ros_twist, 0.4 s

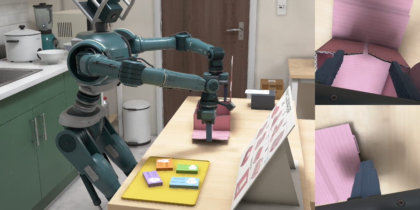R 534 -268 29, 1 1 -100, 4 -100 -1, 0. L 522 116 82, 0 0 -100, 100 1 0, 75. Base. Camera 700 -1853 609, -22 94 -27, 98 22 -2

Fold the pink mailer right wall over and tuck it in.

right_twist: {linear: {x: -0.003, y: 0.045, z: 0.070}, angular: {x: 0.23, y: 0.03, z: -0.02}}
right_gripper: {position: 0.015}
left_twist: {linear: {x: 0.000, y: 0.000, z: 0.000}, angular: {x: 0.00, y: 0.00, z: 0.00}}
left_gripper: {position: 0.076}
cmd_vel: {linear: {x: 0.000, y: 0.000}, angular: {z: 0.000}}
